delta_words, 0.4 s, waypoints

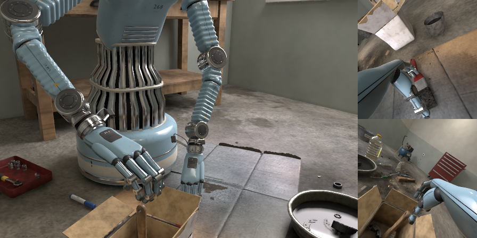R -83 359 590, 12 99 -1, 80 -10 -59, 62, tips 16 49 128, 25 128 128, 6 128 127, -11 129 122, -28 131 107. L 43 623 987, 7 92 38, 17 -39 91, 108, tips 16 -23 126, 25 -157 127, 6 -155 127, -11 -156 123, -28 -156 103. Camera 682, 0 31 95, 100 -1 0

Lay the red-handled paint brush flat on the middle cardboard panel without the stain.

R right 0 open 1t500500500i500500500m500500501r500500500l500500500 L right 32 down 3 away 52 tipaway 1 cw 4t500501500i499503501m500500500r500501500l500500500
